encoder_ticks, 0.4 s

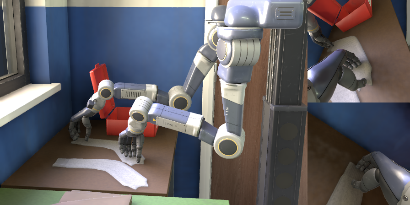R joints 9 36 -18 60 -2 -60 21, 648 -210 820, 0 0 -100, 98 -20 0, 34, tips 15 22 124, 21 72 125, 4 71 125, -12 72 122, -27 74 109. L joints -71 13 57 95 19 -80 -54, 400 -18 819, 0 0 -100, -39 92 0, 41, tips 15 -19 124, 21 -75 125, 4 -75 125, -12 -76 122, -28 -78 109. Torso joints 619. Base. Camera 271 1365 1362, 4 -97 -24, -100 -5 0
2153,2454,1838,2736,2029,1369,2288,34,15,22,124,21,72,125,4,71,125,-12,72,122,-27,74,109,1245,2195,2692,3130,2264,1141,1432,41,15,-19,124,21,-75,125,4,-75,125,-12,-76,122,-28,-78,109,619,0,0,2048

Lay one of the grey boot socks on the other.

2153,2453,1838,2729,2028,1378,2289,34,15,22,125,21,71,126,4,71,125,-12,72,122,-27,74,109,1247,2193,2692,3122,2266,1149,1428,42,15,-18,124,21,-75,125,4,-76,125,-12,-75,122,-28,-78,109,619,0,0,2048
